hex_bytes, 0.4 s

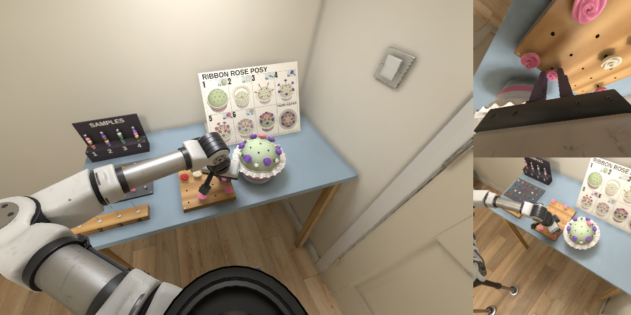R -41 550 426, 8 94 33, -97 0 22, 21. Base. Camera 1377, 0 72 69, 100 0 0

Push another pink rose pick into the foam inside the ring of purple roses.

6D07AF593760852839D57800800800
